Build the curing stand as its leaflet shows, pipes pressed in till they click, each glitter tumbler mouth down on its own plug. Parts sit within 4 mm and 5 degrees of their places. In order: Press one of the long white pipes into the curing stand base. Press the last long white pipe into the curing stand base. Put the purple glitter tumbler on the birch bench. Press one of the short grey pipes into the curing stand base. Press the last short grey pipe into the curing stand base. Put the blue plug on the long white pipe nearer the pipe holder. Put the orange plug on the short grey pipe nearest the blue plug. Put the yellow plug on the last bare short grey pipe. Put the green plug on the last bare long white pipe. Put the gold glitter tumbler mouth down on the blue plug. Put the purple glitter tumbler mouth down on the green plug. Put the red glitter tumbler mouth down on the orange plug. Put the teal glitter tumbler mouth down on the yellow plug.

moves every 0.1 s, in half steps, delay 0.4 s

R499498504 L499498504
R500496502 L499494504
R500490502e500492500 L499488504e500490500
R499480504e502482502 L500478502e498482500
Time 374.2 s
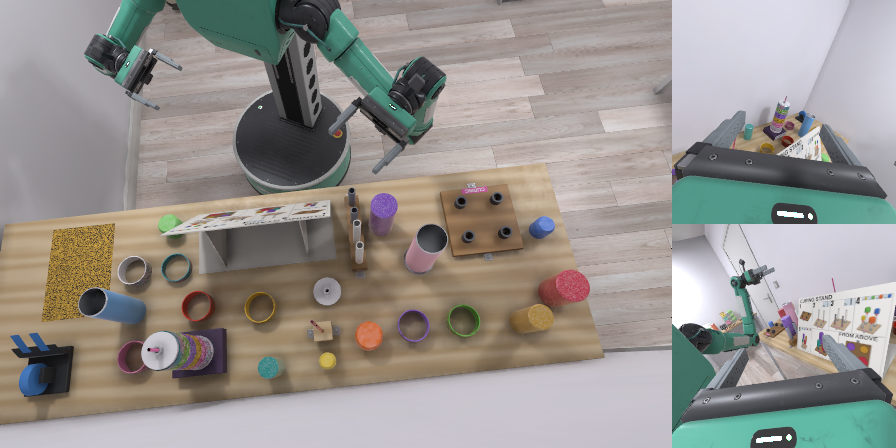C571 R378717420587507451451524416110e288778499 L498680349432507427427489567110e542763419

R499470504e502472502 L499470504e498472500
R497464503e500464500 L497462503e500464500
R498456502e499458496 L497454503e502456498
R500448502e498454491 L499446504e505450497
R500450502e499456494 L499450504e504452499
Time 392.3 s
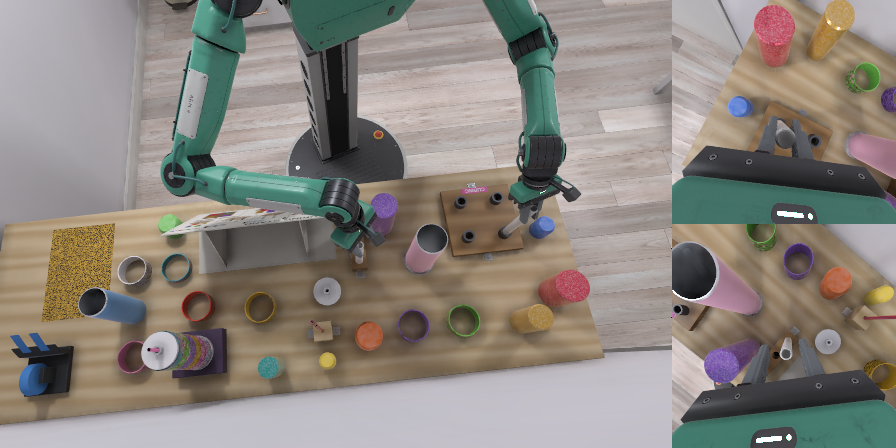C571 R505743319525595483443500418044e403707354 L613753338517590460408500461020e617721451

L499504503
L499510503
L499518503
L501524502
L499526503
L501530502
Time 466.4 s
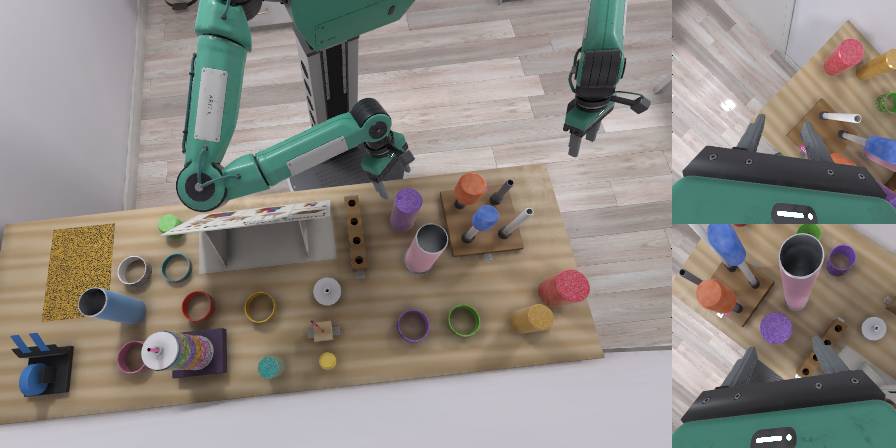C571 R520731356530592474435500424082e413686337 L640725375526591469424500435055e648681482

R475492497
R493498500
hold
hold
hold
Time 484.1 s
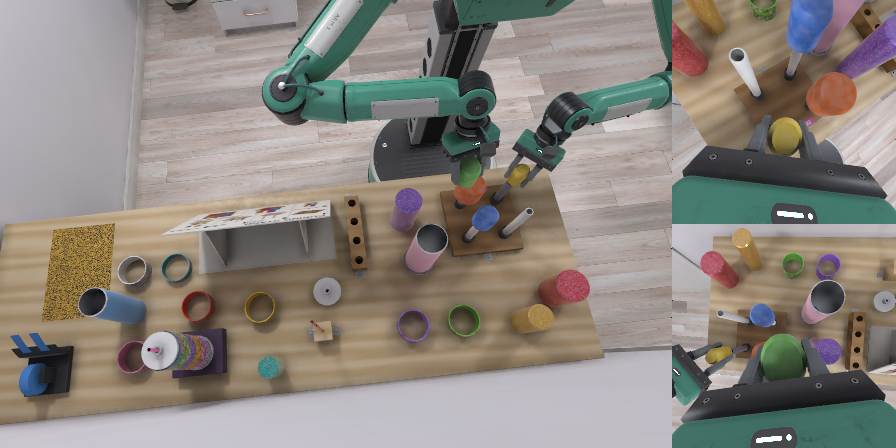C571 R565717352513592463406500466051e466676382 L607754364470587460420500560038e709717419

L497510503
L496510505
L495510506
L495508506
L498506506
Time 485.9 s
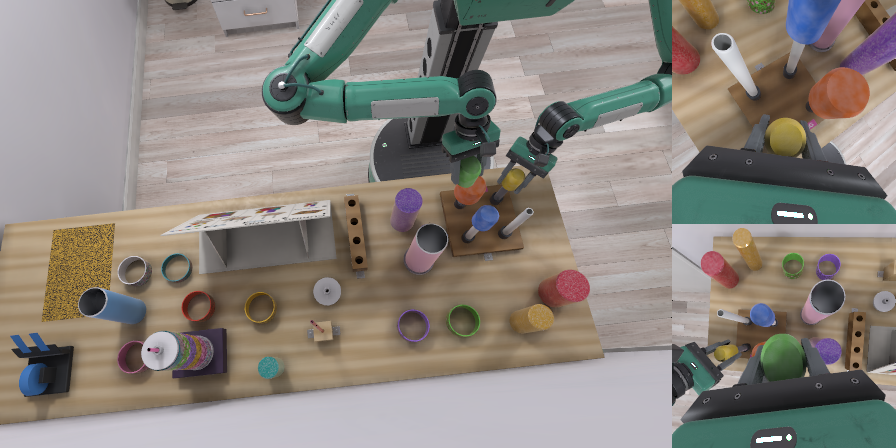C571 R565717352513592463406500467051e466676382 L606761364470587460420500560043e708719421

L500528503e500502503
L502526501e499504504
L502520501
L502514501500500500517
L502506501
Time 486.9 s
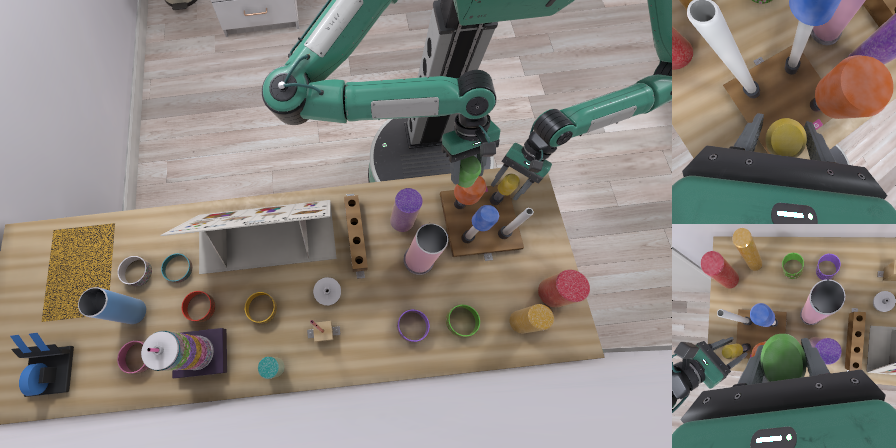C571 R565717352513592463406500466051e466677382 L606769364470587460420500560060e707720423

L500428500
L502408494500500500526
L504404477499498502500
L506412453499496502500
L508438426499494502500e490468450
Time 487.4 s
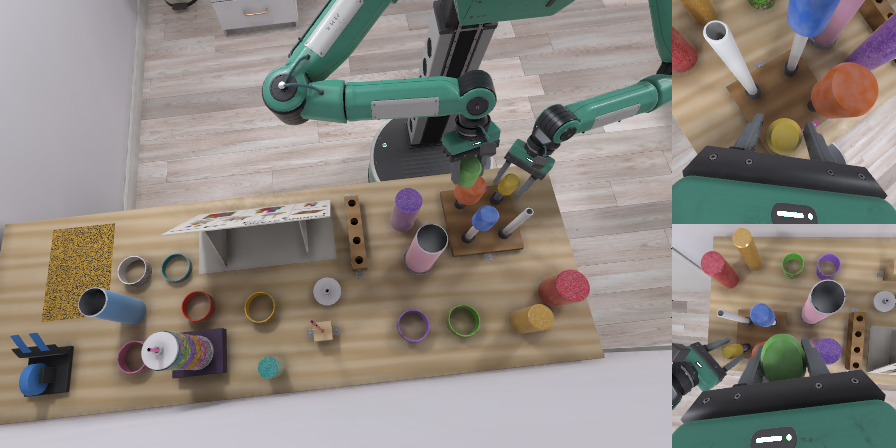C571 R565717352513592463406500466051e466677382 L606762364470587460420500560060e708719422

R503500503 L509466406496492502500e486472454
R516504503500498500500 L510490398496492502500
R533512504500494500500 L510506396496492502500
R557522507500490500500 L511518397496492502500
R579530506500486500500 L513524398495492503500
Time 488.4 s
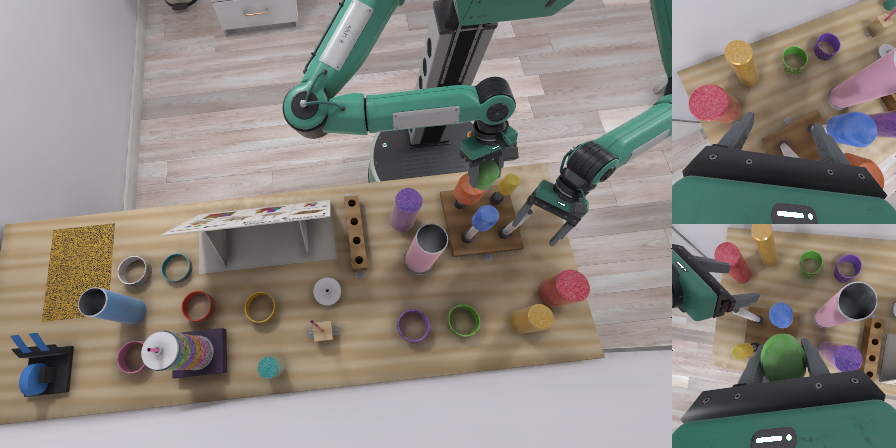C571 R579723353516592465409500458051e476682376 L610744321472584453414500550086e701709402

R581532506500484500500 L512526400496492502500
R563524506498488499500 L512526400496490502500
R540514505498492499500 L509524406494492500500
R517506504 L508520428494494500500
L506512453
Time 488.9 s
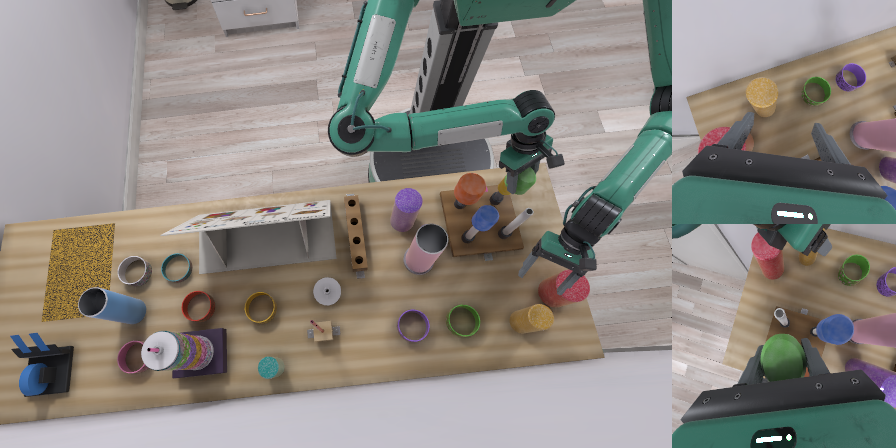C571 R604734354521592468417500445051e498689368 L613752292474582448410500544086e689707393

L502506479498498499500
L500500497498498499500
hold
L502498504
hold
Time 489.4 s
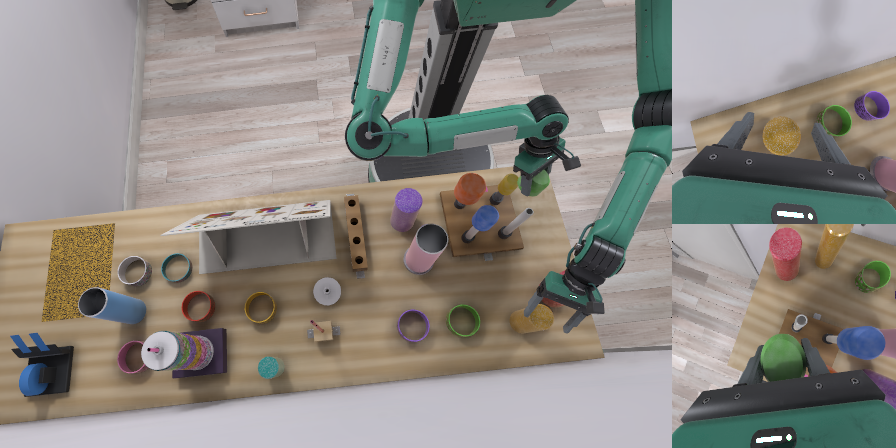C571 R612737355523592468419500441051e507692367 L616758272476580445408500539086e673702384

hold
R501498490 L500498503
R502500476
R504502459
R503504447
R503508450
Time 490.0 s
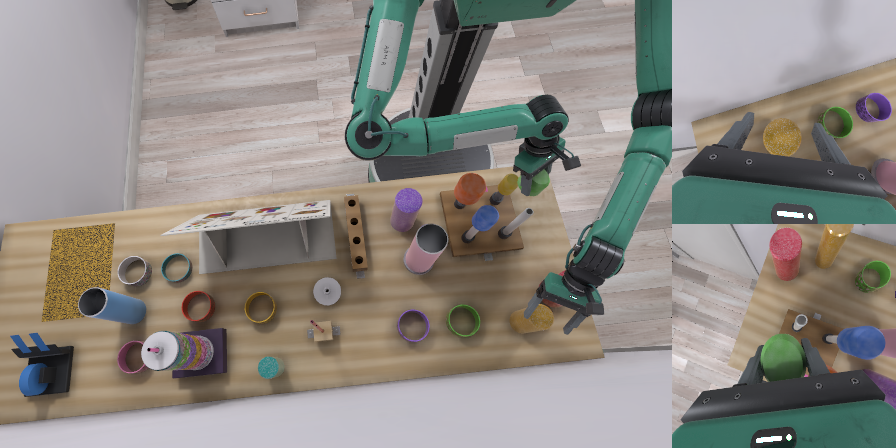C571 R612737355523592468419500441051e507692367 L616758272477580444408500539086e673702384

R504514459
R502518476
R499520492
R499516502
R499512502
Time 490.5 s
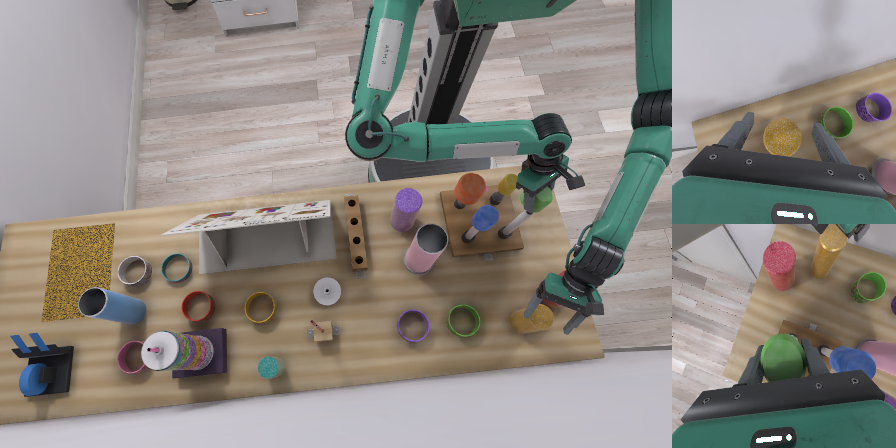C571 R613739342523592469419500441051e508691366 L616758271477580444408500538086e673702384

R497510500
R496512499
R496512499
R493512499
R493510499
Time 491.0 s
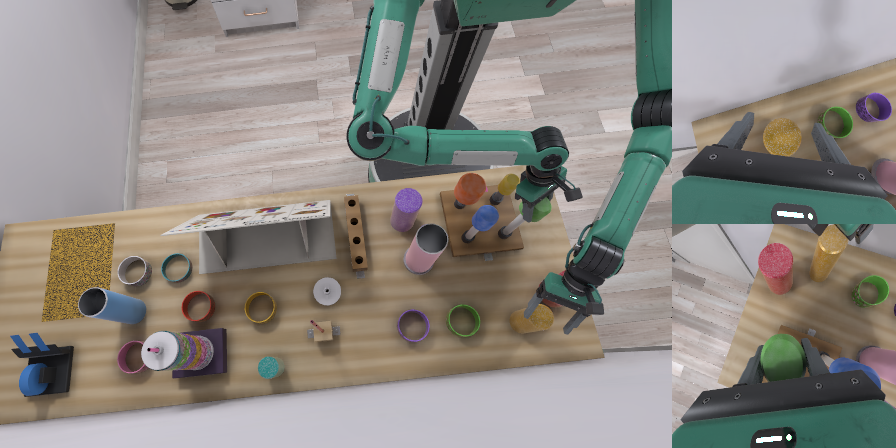C571 R613743340523592468419500441051e508692367 L616758272477580444408500539086e673702384

R494508500
R497510503
R499508504
R500508503
R500506503
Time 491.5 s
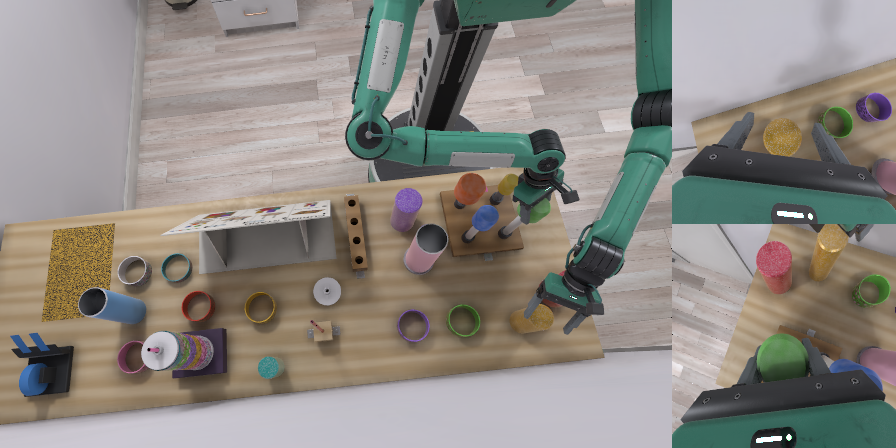C571 R612745339524592468420500441053e507693367 L616758272477580444408500539086e672702384

R499498504500500500500
hold
hold
hold
R500510503 L497512503
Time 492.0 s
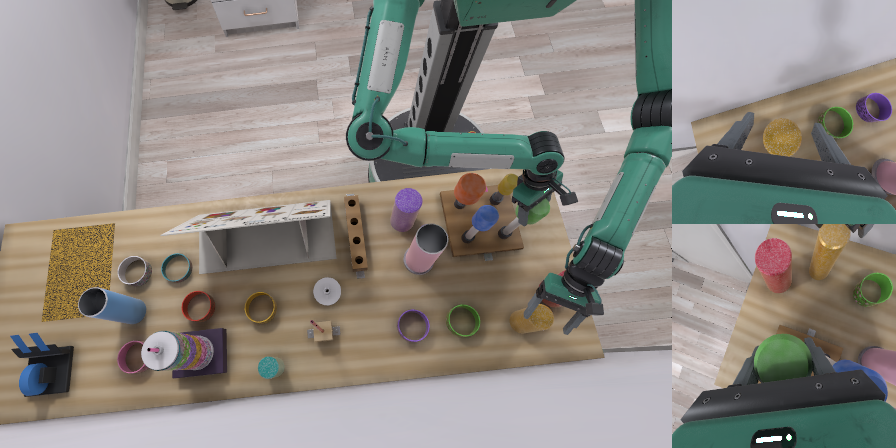C571 R612746339523592468419500441061e507694368 L616758271477580445408500539086e673702384

R500522503e504502501 L496526505
R499526502 L498544506
R499526502 L498554506
R499522502 L498554506
R500514503 L500546503
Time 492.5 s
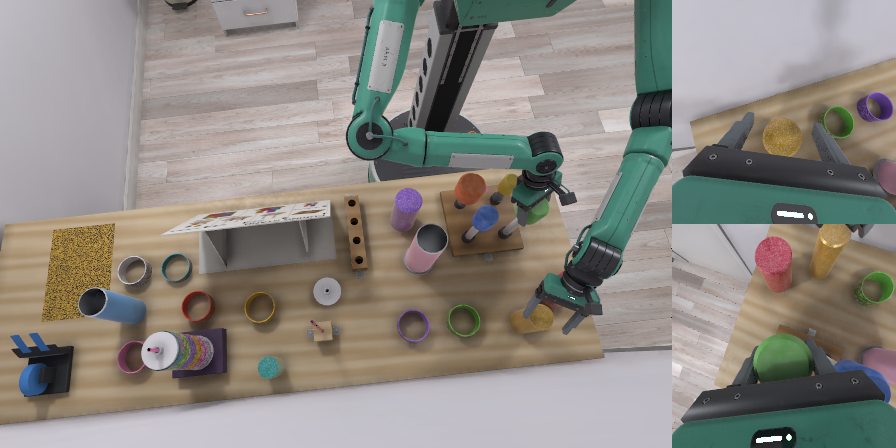C571 R613749339523592468419500441062e507694368 L615761272477580445408500538086e671702384

L499530502
L500516503
hold
hold
R499498502500500500518 L500496503500500500472
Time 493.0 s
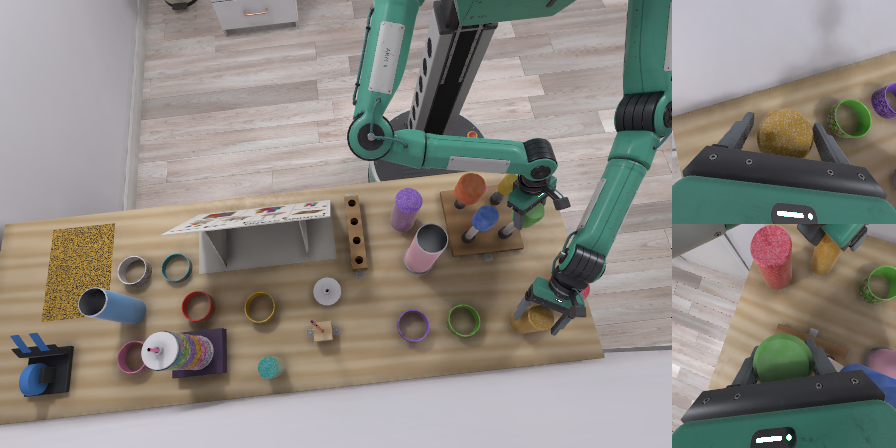C571 R613754339523592469419500441062e508696369 L615774272477580445408500539086e664705385

hold
hold
hold
R500496503 L500494503
R500482503 L500478503500500500493
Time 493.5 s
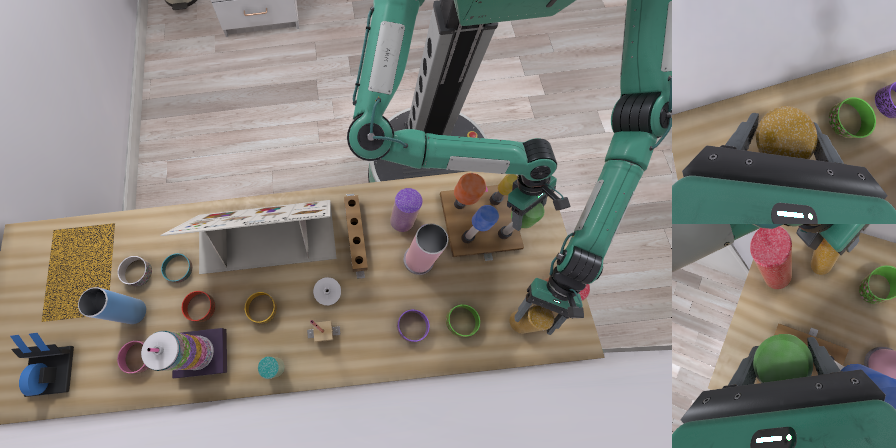C571 R612754339523592469419500441078e507696369 L615776272477580445408500539064e664705385

R500462503 L500456506499500502504
R499434504 L499428510
R492412504500502500516 L500404516500500500500
R467416508500508500500 L499394526500502500500
R439436514500512500500 L499398536
R415466514502518501500 L498400546500502500500
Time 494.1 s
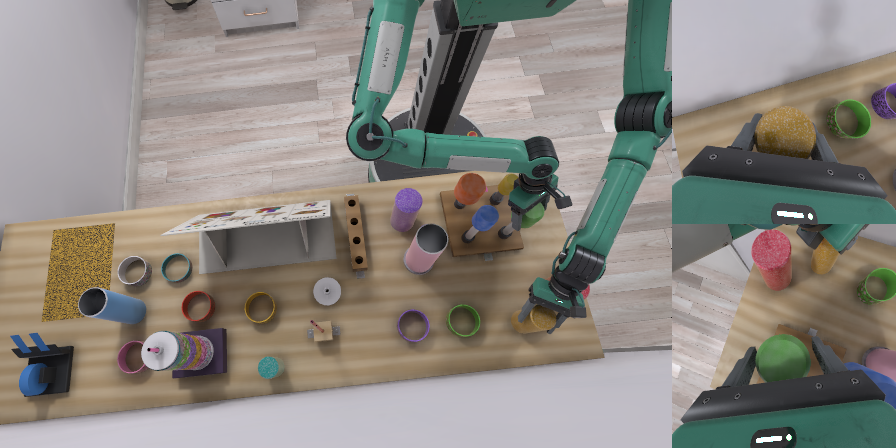C571 R612750339523592469419500441080e507695368 L615771272477580444408500539064e667705385

R402492514502520501500 L497406556501504498500
R399510517500520500500e418494535 L498414567
R399516517500522500500 L499418575502504501500
R402518517502522501500 L498428582502504501500
R402518517500522503500 L499434585500504500500
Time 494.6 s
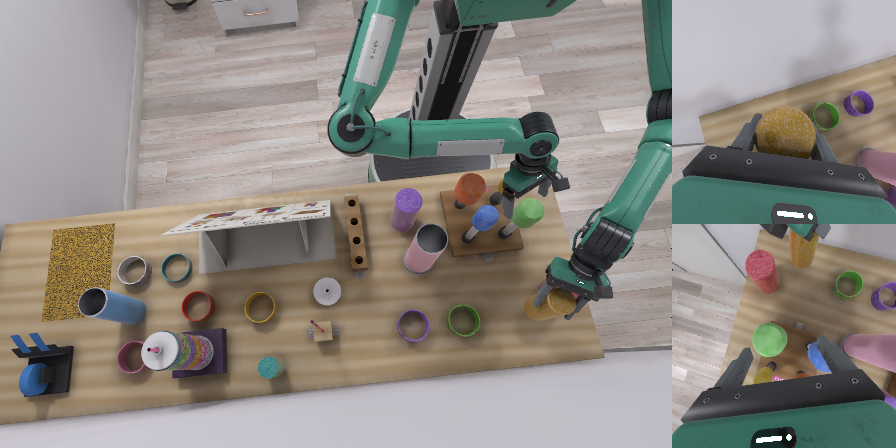C571 R600732341520592467414500449096e496687368 L615744279476580444408500539064e683700386

R399520517499522502500 L499440591500506500500
R399520517500522500500 L498446595
R399520517500520500500e428478560 L497450600502506501500
R401522518502520501500e434474559 L498454601
R408528516502520501500e444482560 L500464599500506500500
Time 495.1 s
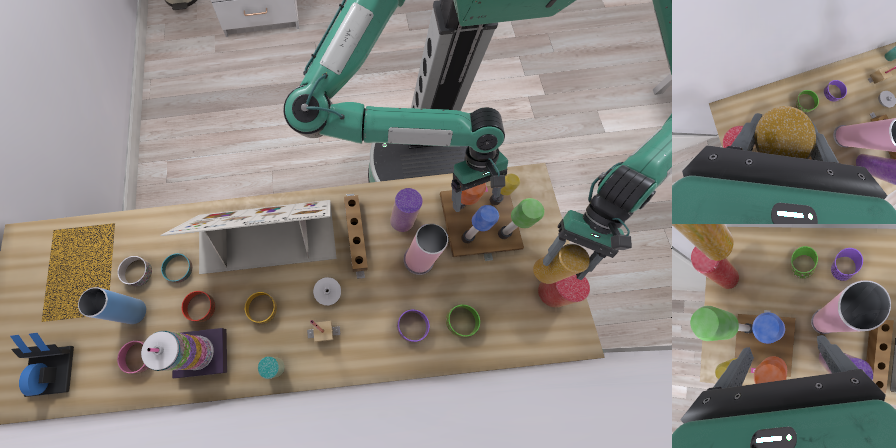C571 R572736345513592464406500467096e473686381 L614724300475580445409500542064e697698391

R416534515500518500500e452484556 L499474597
R441536511499512502500 L499496572503504500500
R472530505499506502500 L498514540
R492518501 L500514516
hold
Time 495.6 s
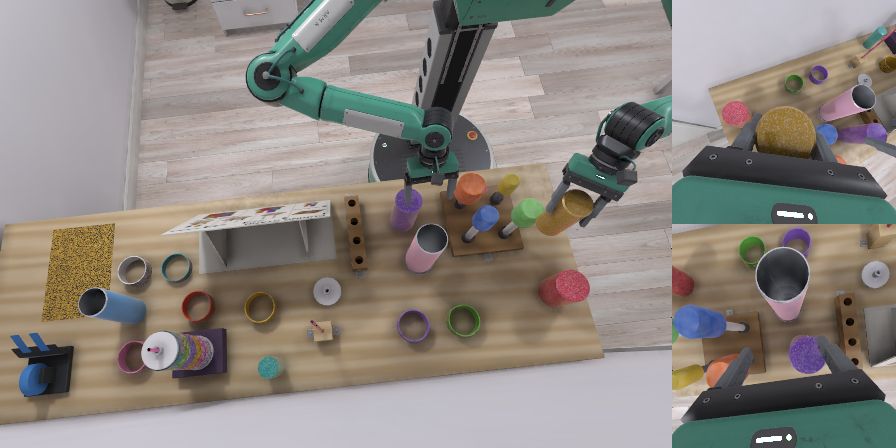C571 R542744349505593462401500488096e450680402 L614710329472579446412500547064e709697399

R502500504
hold
R502498504
hold
R504498501 L503498503
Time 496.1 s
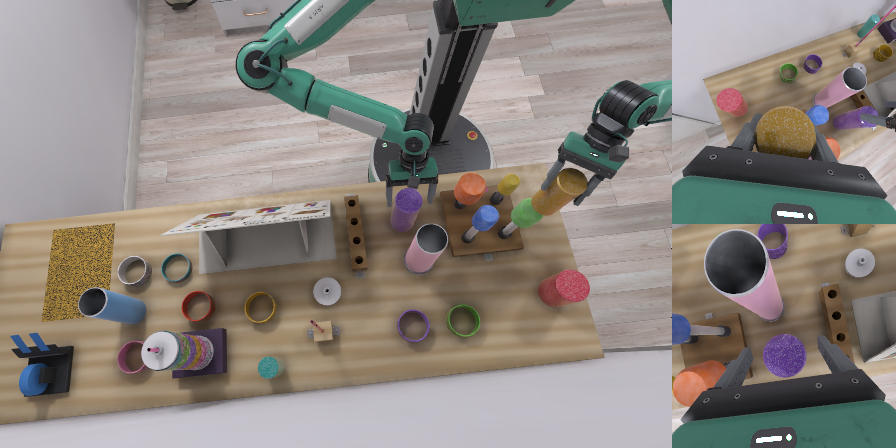C571 R536750350503592462400500493096e449680404 L613712336471580448412500548064e710699400

hold
L502498504
hold
hold
hold
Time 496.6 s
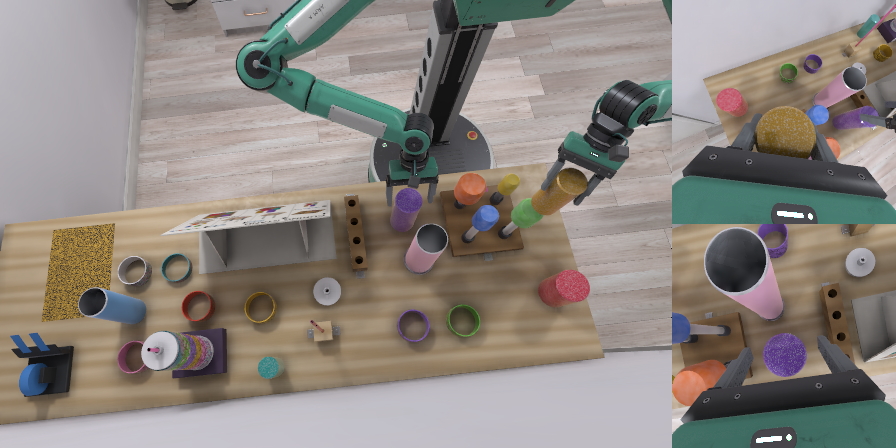C571 R536750350503592462400500493096e449681404 L613712336471580448412500548064e710699401

L484498500
L463498497
L437498494
L417498493
R500498503 L413498492
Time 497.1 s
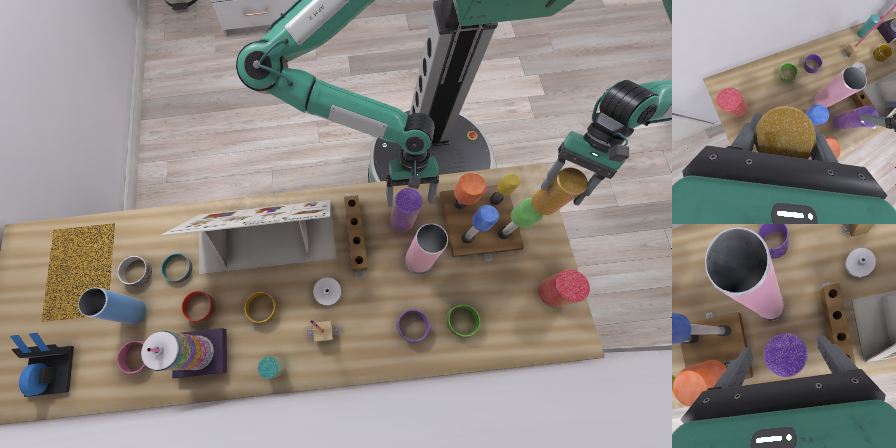C571 R536750350503592462400500493096e449681404 L613712337471580448412500548064e710699401

L417502493
L426508495
L440516496
L464526499
L490536502
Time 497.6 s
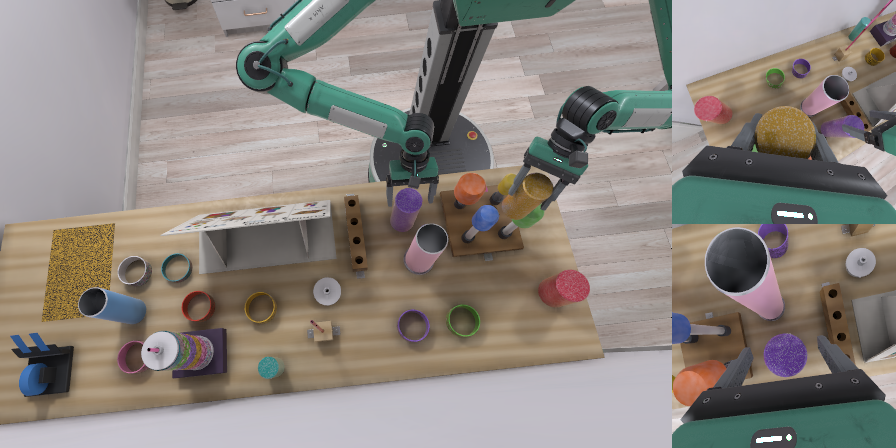C571 R536750350503592462400500493096e449681404 L591713333471580448412500548064e689701389

L503542503
R503498503500502500500 L505548504
L502562504
R500498503500500500500 L500572503
L502574501
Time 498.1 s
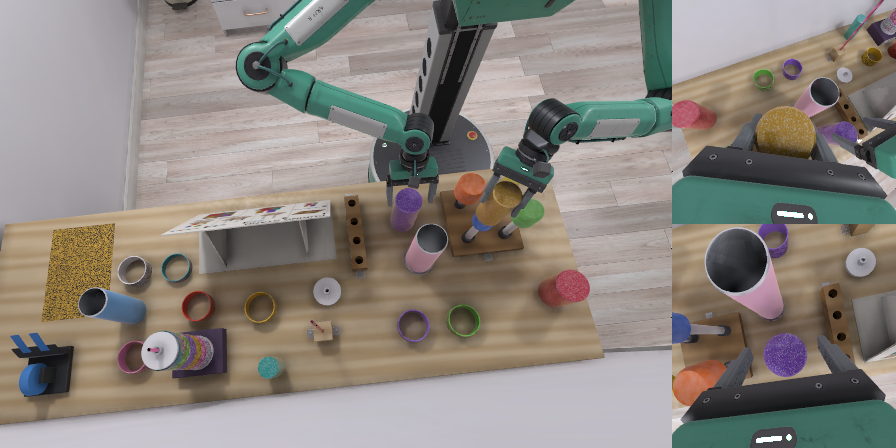C571 R536750350503592462400500493096e449681404 L582722332471580448412500548064e682705389

R502498501 L503574503
L502560504
L502544504
L503528503
L503514503
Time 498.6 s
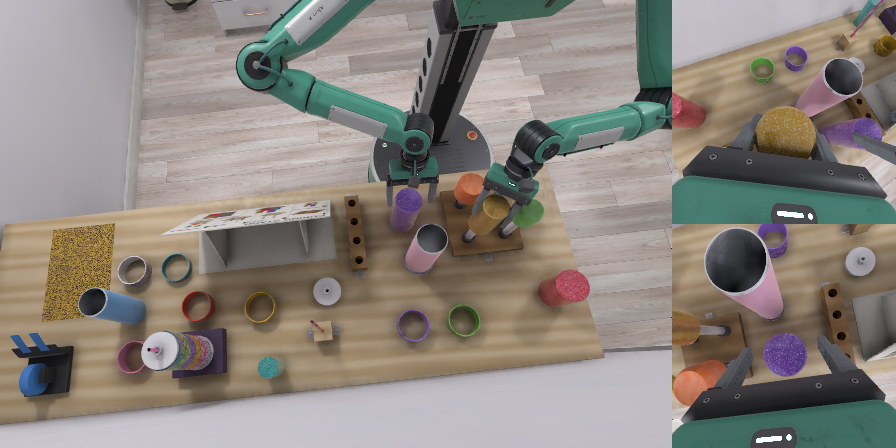C571 R536750350503592462400500493096e449681404 L582740332471580448412500548064e683712394

L503506503
hold
hold
R503512505
R504528508 L500498503
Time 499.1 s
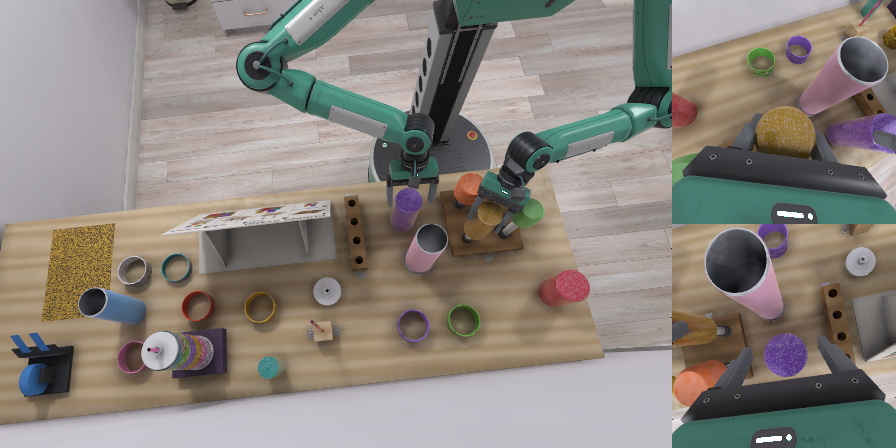C571 R536750350503592462400500493096e449681404 L582750332471580448412500548064e683716399

R504544508
R502556507
R503556505
R502548504
R500534503e508510496
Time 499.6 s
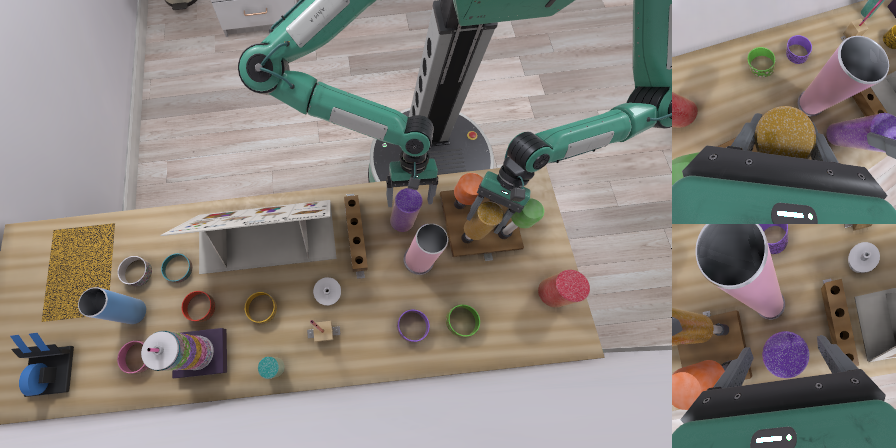C571 R536754351503592462400500493096e450682404 L582750332471580448412500548064e682716398

R500520503
hold
hold
R503498503500500500472 L502500501499500502516
R502498501
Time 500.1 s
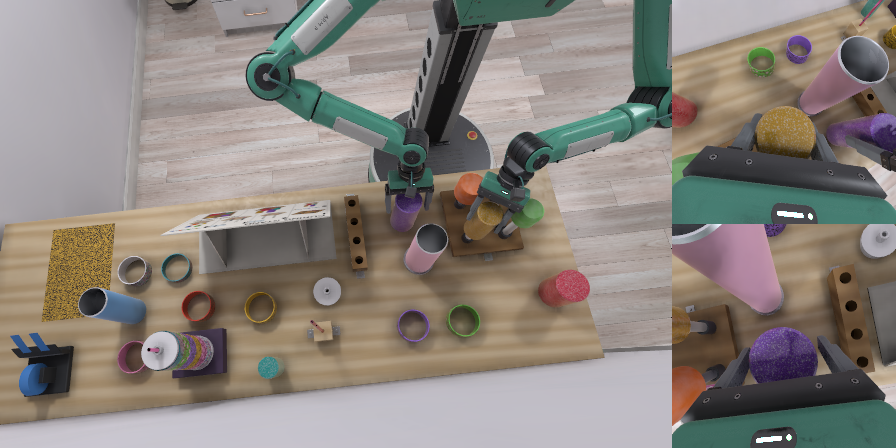C571 R536768352503592462400500493096e452688404 L582750332471580448412500548064e682716398

L503498503500500500500
hold
R502494501 L502494501
R502478501500500500494 L502480501
R503458503 L503458503
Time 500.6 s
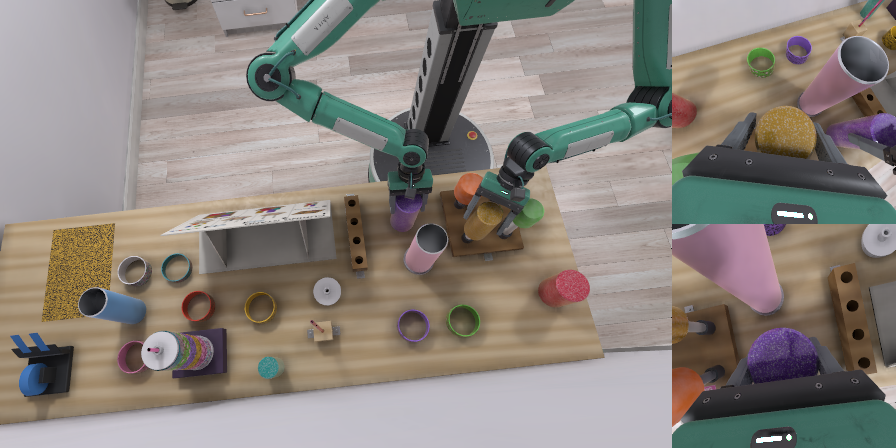C571 R537768352503592462400500493073e452688404 L582750332471580447412500548080e682716399

R505430504 L504430501
R507404504 L511410496500498500528
R514394502500498500500e494462485 L534422482501492498500
R520392501500496500500e500464479 L562444464504488498500
R530396502499494502500e506470471 L581480451504484498500
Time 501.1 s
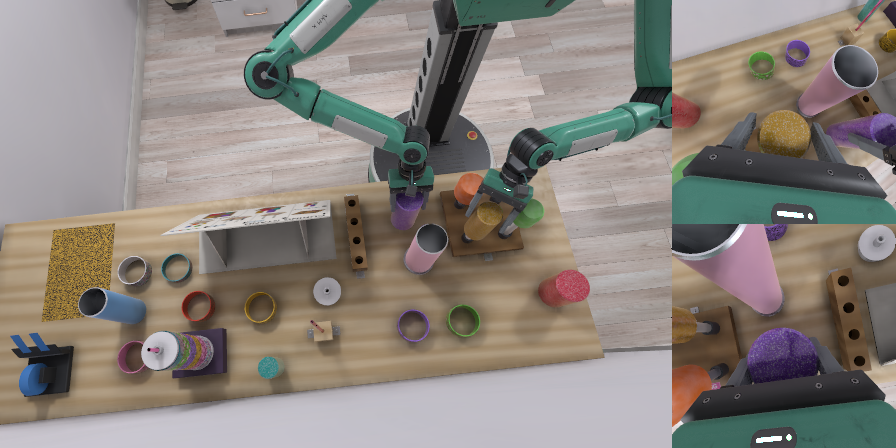C571 R537760352503592462400500493073e451685404 L582741332471580447412500548080e683713396

R539398504500494500500 L588512443504482498500
R547402503500492500500 L588526443505482497500
R556408503500490500500 L585530446505482497500
R566414503500488500500 L585532446504482498500
R574424505500486500500 L586534447504482498500
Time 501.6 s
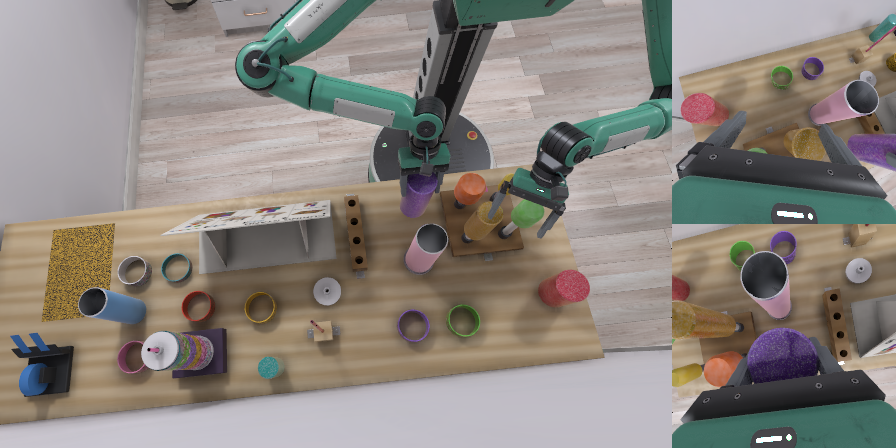C571 R543731352504593462401500489073e451676398 L599731321479582447407500537108e690706394

R585432504498486499500e569488428 L586532447504482498500
R591442504498484499500e576486428 L586532447504482498500
R597452506500482500500 L584540448503484500500
R600462506500482500500 L576550454503484500500
R601474507498482499500 L564566462503486500500
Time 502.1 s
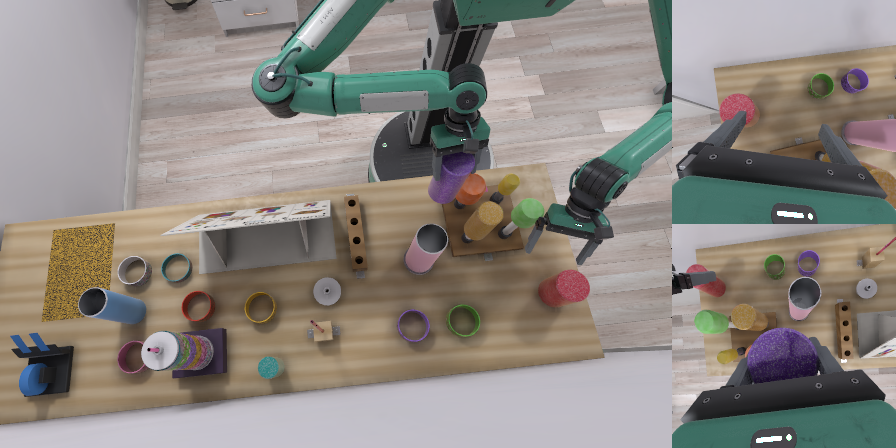C571 R561710352509593463403500478073e465673381 L622740306489585449402500521108e697705396

R594488506498484499500 L546576473503490500500
R563508506500488500500 L524564487
R530520505 L507544498500498500500
R507516504 L499520502
R499504504
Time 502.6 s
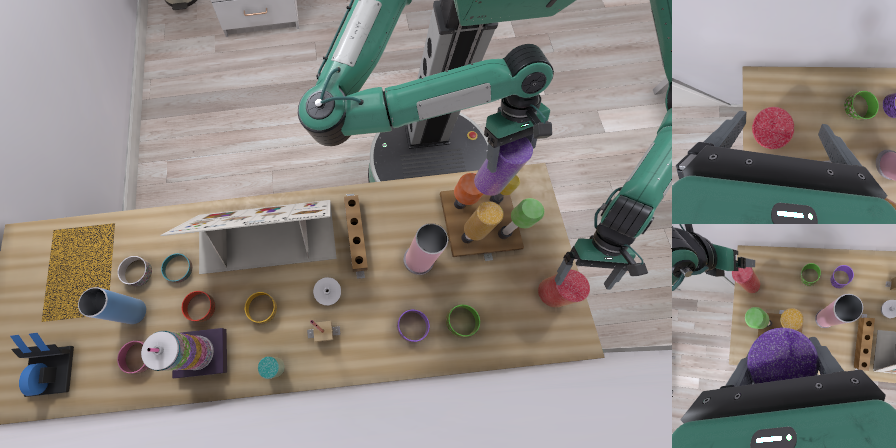C571 R586701353514592465407500463073e485672367 L640755294496587451400500508108e698705397

hold
R500498503500498500500
hold
R499496502 L500498503
hold
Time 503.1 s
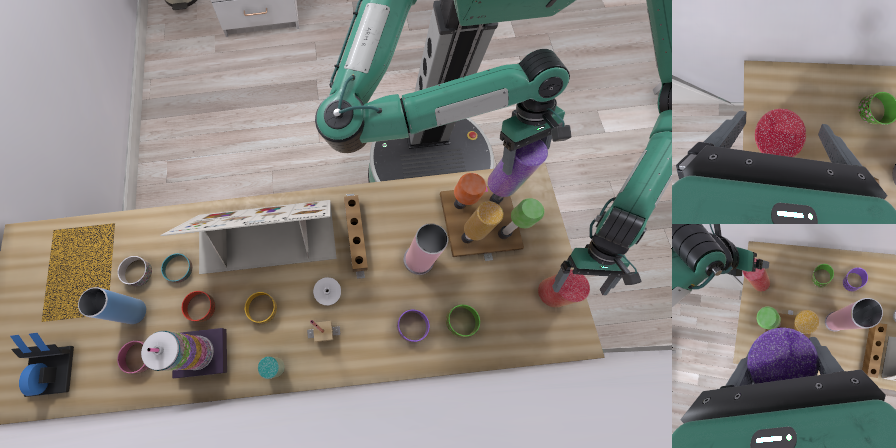C571 R592705354515592465409500459073e494674364 L642763292496587451400500506108e695708398

hold
R497496503
L499496502
R497498503
hold
hold
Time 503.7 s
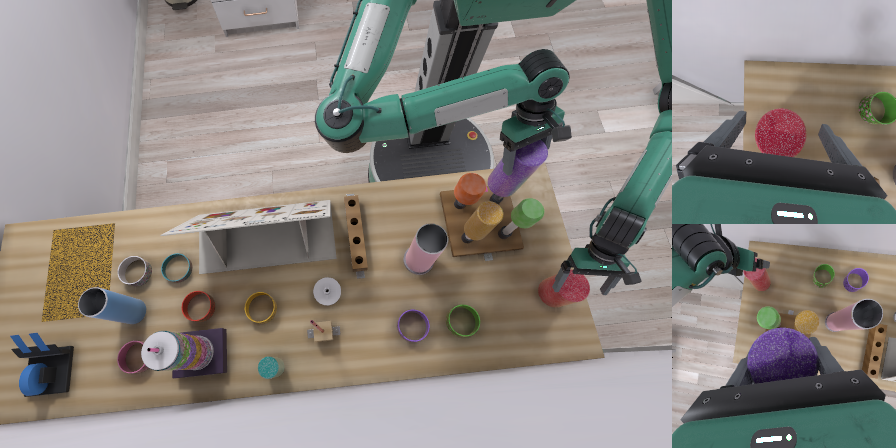C571 R592705353516593466409500459073e493674364 L643763292496587451400500506108e695708398

hold
R515496492
R531498479
R551500465
R566500453
R567506455 L500498503
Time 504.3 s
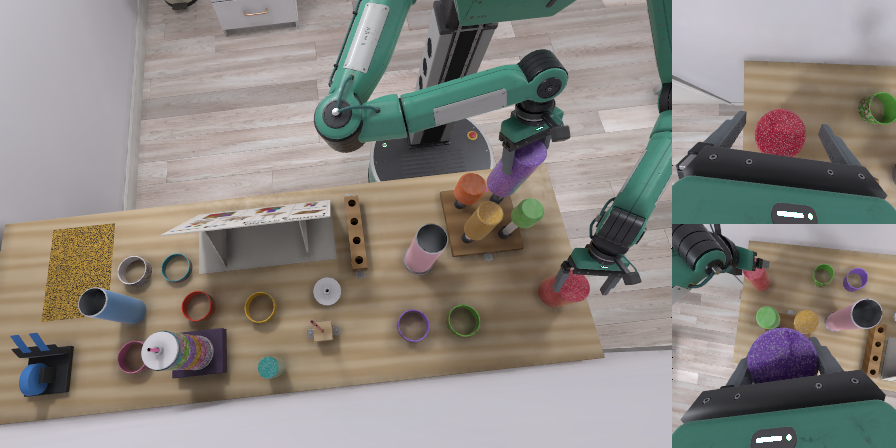C571 R592705353516593466409500459073e494674364 L642763292497587451400500506108e695708397

R558512463
R536524476
R513534490
R501542498
R499546502e496520507
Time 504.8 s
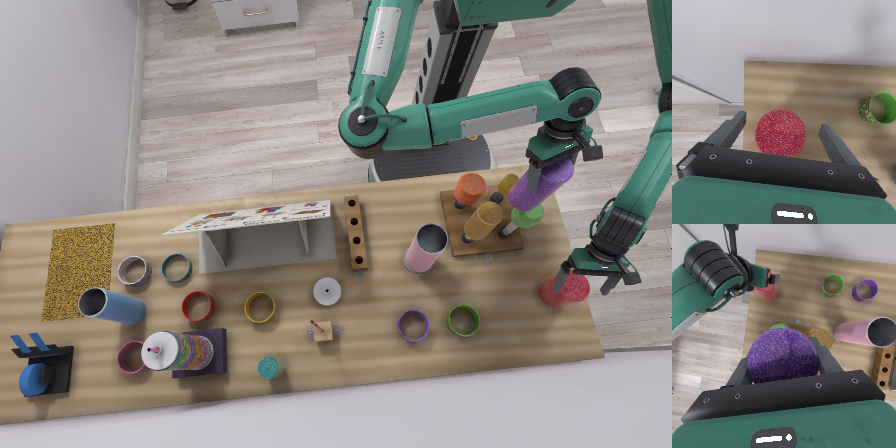C571 R608707342515593466409500459073e510674359 L642763292496587451400500506108e695708398

R497558503e495524509
R499572504e494534513
R499578504e497540516
R499578502e497538516
R497580503e500538516
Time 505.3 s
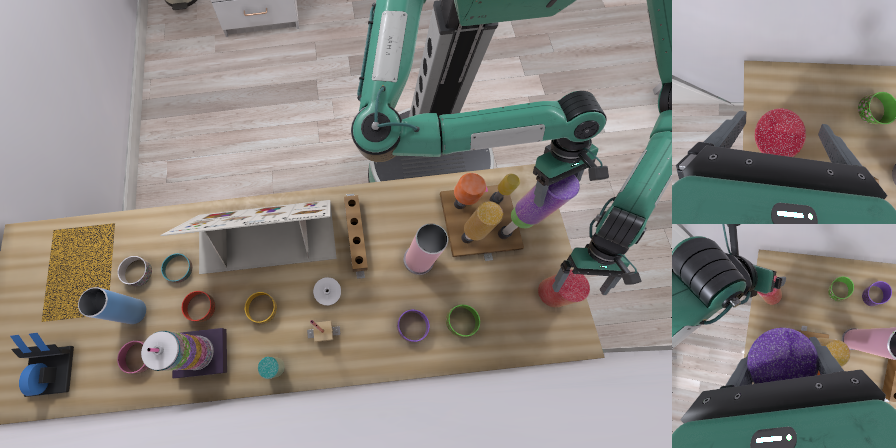C571 R612718339516592465409500458073e510680361 L642763292497587451400500506108e695708398

R497576503e501536517
R499560504e502528513
R500544503e502520510
R499528502e502514507
R497516503e502508504
